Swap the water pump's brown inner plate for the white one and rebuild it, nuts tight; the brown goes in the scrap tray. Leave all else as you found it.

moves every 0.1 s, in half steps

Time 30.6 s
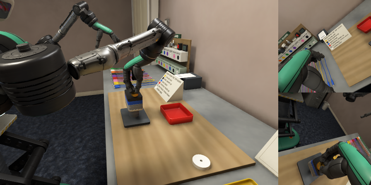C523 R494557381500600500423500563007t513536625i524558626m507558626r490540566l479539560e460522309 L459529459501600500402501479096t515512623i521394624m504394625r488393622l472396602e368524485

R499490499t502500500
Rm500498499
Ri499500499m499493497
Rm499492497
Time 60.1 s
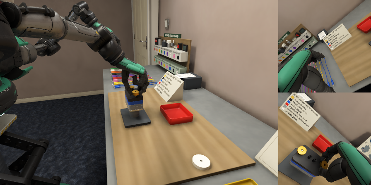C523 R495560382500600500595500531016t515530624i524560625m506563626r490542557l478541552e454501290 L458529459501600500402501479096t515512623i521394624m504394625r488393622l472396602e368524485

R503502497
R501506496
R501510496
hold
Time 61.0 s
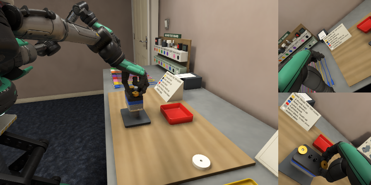C523 R495562382500600501595500531017t515530624i524560625m507563625r490542556l478542551e454501290 L458529459501600500402501479096t515512623i521394624m504394625r488393622l472396602e368524485

R503498497t500499500i500501500m500501500
Rt500499500i500502500m500502500
R500496497t500499500i500503500m500503500
R499490499t500499500i500503500m500503500
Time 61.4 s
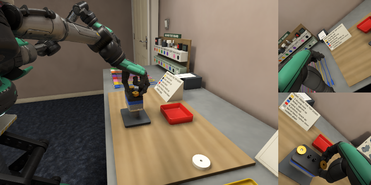C523 R495561381500600500595500530022t515527624i524563625m507566626r490542556l478542551e454501290 L459529459501600500402501479096t515512623i521394624m504394625r488393622l472396602e368524485

R500484500t500496500i500506500m500505500r500499502l500499501
R500480500m500503500r500498506l501498505
R497484500t500498500i500504500l500498504
Rl501498506
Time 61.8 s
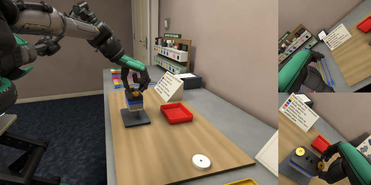C523 R495558381500600500595500530030t515524624i524568625m507569626r491540561l478540555e454500290 L458529459501600500402501479096t515512623i521394624m504394625r488393622l472396602e368524485

R500498500r500500502
Rr500500502l500499504
Rr500500502l500500502
R499500501500518500500t500506500i500496501m500494500r500500503e498486517
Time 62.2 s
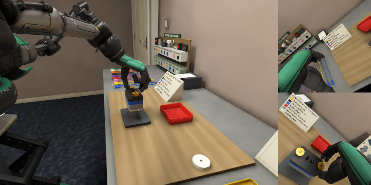C523 R495558381500600500596500529030t515524624i524568625m507569626r491540564l479539559e454500290 L458529459501600500402501479096t515512623i521394624m504394625r488393622l472396602e368524485

R499500501500560500500t500511500i500491501m500489500
R500498500500594500500t500503499i500499500m500498499
R500500500500606500500t501509498i499496498m499496498r499500499l500500499e497484596
R500500500501608501500t500503500i500495499m500497500r499500500l501500500
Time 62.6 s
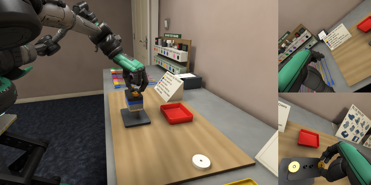C523 R495558381500600501594500466015t515533623i523563625m506562624r490540565l479539559e454497304 L458529459501600500402500479096t515512623i521394624m504394625r488393622l472396602e368524485

R500498497500610500500t500502501i500496501m500496501
R499500499499590501500t500501501i500497501m500497501r500500501l500500501
R499500499499548501500t500503499i500499499m500498499
R499506499t501511497i499495498m500494498r500501498l500500498
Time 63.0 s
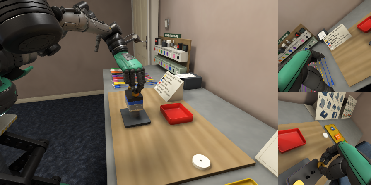C523 R495558381500600500566500425009t515535624i524559625m506558625r490540566l479539560e453499319 L459529459501600500402501479096t515512623i521394624m504394625r488393622l472396602e368524485

R499516499500502500500t500501500i500498500m500499500r500501500l501500500e499500504
R500522500500480500500t500505499i499496500m500497499r500500499l500500499
R500522500499436499500t500503499i500497499r500500498l500501499
R503522500497398500500t500504499i499496499r500500497l500500497
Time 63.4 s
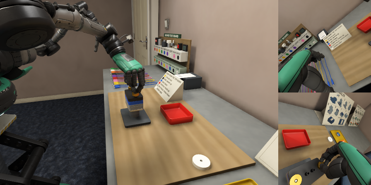C523 R495558381501600501578500438000t516541622i524558626m506554623r490540565l478539558e454498315 L458529459501600500402501479096t515512623i521394624m504394625r488393622l472396602e368524485

R501520499496384502500t500503499i499495498r500500497l501500497e507498397
R500518497496382502500t500502499m499500500r500500497l501501498e501504394
R499518499497382500500t499502500i500497499r500500497l501501498e500520395
R497518497499384501500t499500500l500501498e499532405
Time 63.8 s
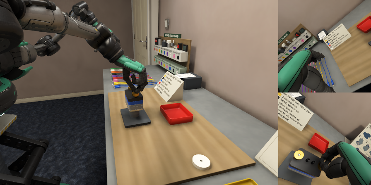C523 R495559382500600500597500526000t517547620i523556625m505552622r490540560l479540555e454498294 L458529459501600500402501479096t515512623i521394624m504394625r488393622l472396602e368525485

R498516496499388501500t499502500i499495499m500500501r500501497l500500498
R498516496497394500500l500500498
R498516496499400499500t499498501i499496498m501501501r500501497l500501498
R501516496499404501500t498495503i500497499m501502502r500501498
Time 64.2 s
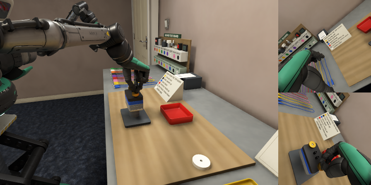C523 R494559382500600500554500584000t518548620i523557625m506551622r490541557l478541552e454507281 L458529459501600500402501479096t515512623i521394624m504394625r488393622l472396602e368524485

R501516496499404501500t498494503m501503502r500501499e516570498
R501516496499400501500t498493503i500498500r500501500e520588519
R501518496499396501500t498492503r500500502l501499501
R503518494499388501500m500503502r500500503l501499502
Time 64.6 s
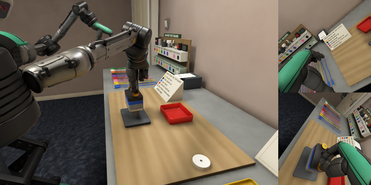C523 R494558382500600500485500599000t518548620i524557626m506552623r490542558l479541552e458521286 L458529459501600500402501479096t515512623i521394624m504394625r488393622l472396602e368524485

R501518496497384500500t497491503r500499503l501499503
R501518496499382501500r500499503
R503512497499404501500m500504502l500499502
R503498497499446501500t498491503r500500502l500499502e495486564
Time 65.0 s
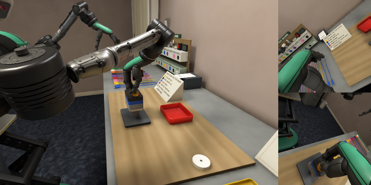C523 R494558381500600500423500564000t518546621i524556626m506552623r490541561l479540555e460524307 L458529459501600500402501479096t515512623i521394624m504394625r488393622l472396602e368524485

R504492498500504500500i500500499m500506502r500500502
R504492498499562499500i500501500
R501496499501600499500t499496501i500503500m500503501r500500502l500500502e497500387
R499496499501614499500t499497501r500500502
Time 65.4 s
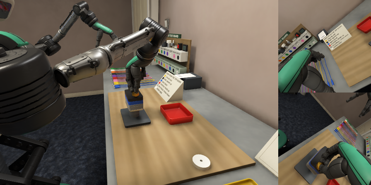C523 R495557381500600499461501592005t516538624i524557625m506558625r490541564l479539558e460523297 L459529459501600500402501479096t515512623i521394624m504394625r488393622l472396602e368524485

R497498500503612500500i500501500
R499498501503608500500r500500502l500500502e479468426
R500498503504602498500
R500498503503600500500r500499501
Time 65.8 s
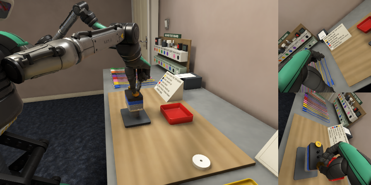C523 R494557381500600499527501596007t515536624i524558625m506558625r490541566l478539559e456517281 L458529459501600500402500479096t515512623i521394624m504394625r488393622l472396602e368524485

R499500501503600500500e490450499
R500500500500604500500
R501498501500608500500
R503498503503612500500e505458568
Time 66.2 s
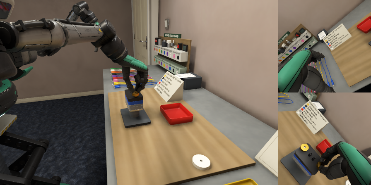C523 R495558381499600500585501552007t515536624i524558625m506558625r490540566l478539560e455507285 L458529459501600500402501479096t515512623i521394624m504394625r488393622l472396602e368525485

R501500501501616499500
R500498500500616500500e504474600
R500500500499616501500e498476613
R500500500500618503500
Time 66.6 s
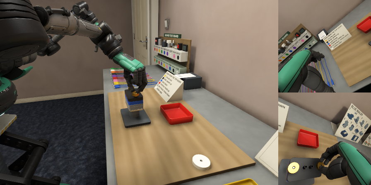C523 R495557381500600501593500463007t515536624i524558625m506558625r490540566l478539560e456501303 L458529459501600500402501479096t515512623i521394624m504394625r488393622l472396602e368524485

R499500499499616501500e491504609
R496510499499584501500
R497522500
R497522500499476501500
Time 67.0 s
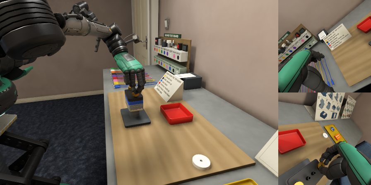C523 R496558381502600500567499425008t515535624i524558625m506557624r490540566l478539560e455502319 L458529459501600500402501479096t515512623i521394624m504394625r488393622l472396602e368524485

R497520500499422501500e509496437
R499520501497392503500m501501502e511502403
R500520500497384503500e508512392
R500520500497382503500e504520394
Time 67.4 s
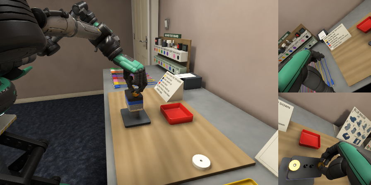C523 R495558382501600500600499490007t516535624i524558625m506556624r490540566l478539560e456502302 L458529459501600500402501479096t515512623i521394624m504394625r488393622l472396602e368524485

R499520499499382501500e498530397
R499520499499384501500m500503503e496540408
R499520499499386501500t498501500e495544424
R500520497499390501500m500504503e497544448
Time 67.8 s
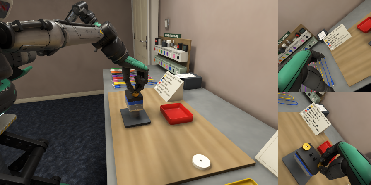C523 R494558382500600500575500566007t516535624i524558625m506555624r490540566l478539560e455507284 L458529459501600500402501479096t515512623i521394624m504394625r488393622l472396602e368524485

R500520497499396501500t498502500
R500520497499400501500m501506504
R500520497500400500500
R501520496499398501500m501506504e519568535
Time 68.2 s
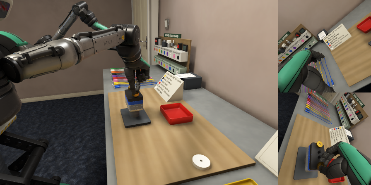C523 R494558381501600500514500599006t516536625i524558625m506556624r490540566l478539560e456516282 L458529459501600500402501479096t515512623i521394624m504394625r488393622l472396602e368524485

R503520497497392503500m501507504e522560562
R501522499499386504500t497501499e520540587
R501522499500382503500m501507504e516520611
R500520497500386503500m501508504e507500621
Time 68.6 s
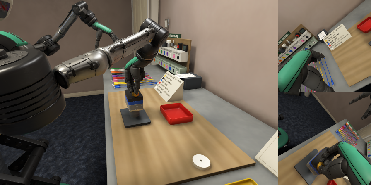C523 R494558381501600500439500579007t516535624i524558625m506555624r490540566l478539560e460523298 L458528459501600500402501479096t515512623i521394624m504394625r488393622l472396602e368524485

R500504497497422503500e499488592
R500490500497466503500m500509505
R500486500t498502500m500509505
Rt501500500m500503501
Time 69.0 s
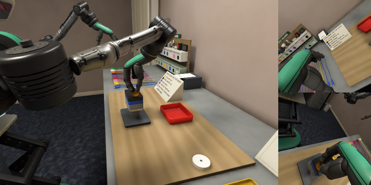C523 R495556381500600499422500562009t513537624i524558625m507564629r490540566l478539560e460521310 L459529459500600500402500479096t515512623i521394624m504394625r488393622l472396602e368525485

Rm500496497
Rt502499500m500494496
R500500500500504500500t501497500i500502500m500498497
R500500500500536500500t501492500i500508500m500505499
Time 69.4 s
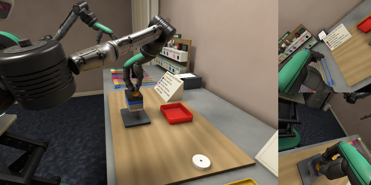C523 R494556381500600499422500563008t515536624i524558625m507559625r490540566l478539560e460521310 L458529459501600500402501479096t515512623i521394624m504394625r488393622l472396602e368524485

R501500499501576499500t500487500i500513500m500512500e501504405
R500500497503598500500t500485500i500514500m500514500
R499498499503602500500e487488397
R499498501503602500500i500505500
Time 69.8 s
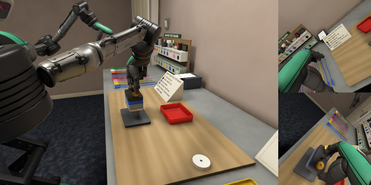C523 R494556381500600499482501598039t515520624i524574625m507574625r490540566l478539560e459521291 L458529459501600500402501479096t515512623i521394624m504394625r488393622l472396602e368524485

R499498504503602500500
R500500503503600500500e479454453
R499500501503600500500
R499498501503600500500
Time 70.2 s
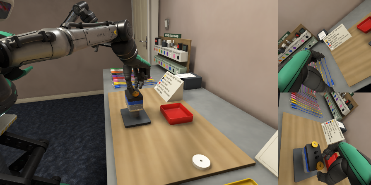C523 R494556381500600500552500586041t515519624i524575625m507575625r490540566l478539560e455512280 L458529459501600500402501479096t515512623i521394624m504394625r488393622l472396602e368524485

R499500501501600501500
R501500501501602501500
R501500501500604500500e502456562
R501500501500604500500
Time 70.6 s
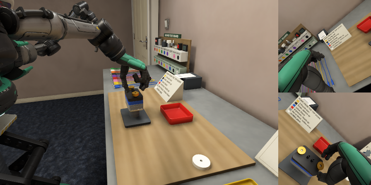C523 R495557381499600500596500529041t515519624i524575625m507575625r490540566l478539560e455503287 L459529459501600500402501479096t515512623i521394624m504394625r488393622l472396602e368524485

R501500501500600500500
R500510500500570500500e503488566
R500518500497532500500
R500524497
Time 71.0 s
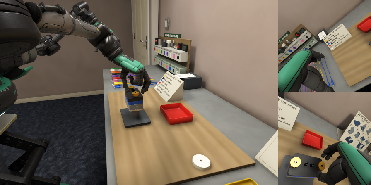C523 R495559382500600500599500489041t515519624i524575625m507575625r490540566l478539560e455500299 L458529459501600500402501479096t515512623i521394624m504394625r488393622l472396602e367524485

R500524497
R499516499
hold
hold
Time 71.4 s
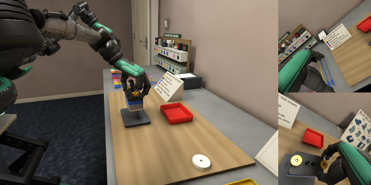C523 R495562381500600500599500489041t515519624i524575625m507575625r490540566l478539560e456501300 L458529459501600500402501479096t515512623i521394624m504394625r488393622l472396602e367524485

R500498500
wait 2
Rt500504500i500496500m500496500
Rt500510500i500491500m500490500
Rt500512500i500489500m500488500
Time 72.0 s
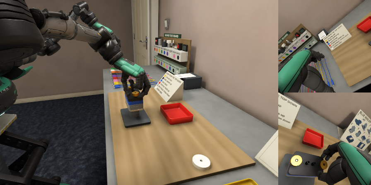C523 R495562381500600500599500489034t515522624i524571625m507571625r490540566l478539560e456501300 L458529459501600500402501479096t515512623i521394624m504394625r488393622l472396602e367524485

Rt500507500i500493500m500493500
Rt501503499i499498499m500499499l501500499
Rt501508498i499498499m499498498r500500498l501500497
Rt501512497i499496499m499495498r500500497
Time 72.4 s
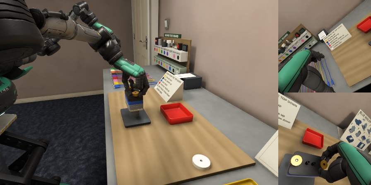C523 R495562381500600500599500489021t515529624i523564625m506565624r490540565l479539559e456501300 L458529459501600500402501479096t515512623i521394624m504394625r488393622l472396602e367524485

Rt500507498i500498499m500497499
R500498500500494500500t500507498i500497499r500500497l501500497
R500498500500480500500t500507498m500497499r500500497
R501498499501468499500t500509498i499496500m500495499
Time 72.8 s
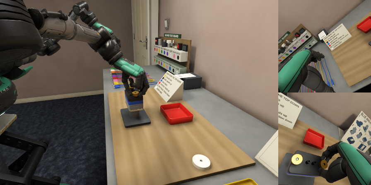C523 R495562381500600500600500495019t515530624i524564624m506564624r491540562l480539555e456502298 L458529459501600500402501479096t515512623i521394624m504394625r488393622l472396602e367524485

R501496499501462499500r500500497l500500498
R501496499500462500500t501510497i499496499l500500498
R501494499500462500500t501513496i500495498m500495498r499500497l500500498e495500470
R500494500500468500500t501514496i500494498m500494498r499501498l500501498
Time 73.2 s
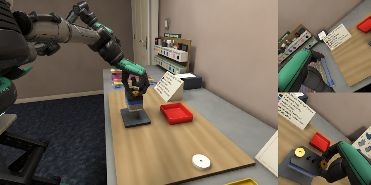C523 R495561381500600500597500523019t515530624i523563625m506564625r491540559l479539553e455503291 L458529459501600500402501479096t515512623i521394624m504394625r488393622l472396602e367524485

R500494500500482500500t501515496
Ri499494499m500493498
Rt500514497m499494498r500501499l500501499
Rt500514496m499493497
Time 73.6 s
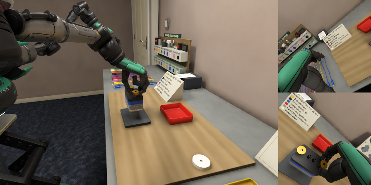C523 R495560381500600500595500530018t515530624i524562625m506563625r490540557l479540552e455503290 L458529459501600500402501479096t515512623i521394624m504394625r488393622l472396602e367524485

R500502500t500511497i499496499m500495498r500501499
R501506499t500512497r500502499l500501500
R501508499t500511497
Rm500496498
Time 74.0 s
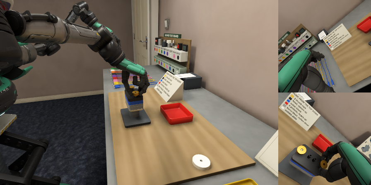C523 R495561381500600500595500530018t515530624i524562625m506563625r490542556l478542551e455503290 L458529459501600500402501479096t515512623i521394624m504394625r488393622l472396602e367524485

Rt500513496i499495498m500495498
Rt501514496
Rt501516495i499494498m500494498
Rt500510498i499496499m500496499
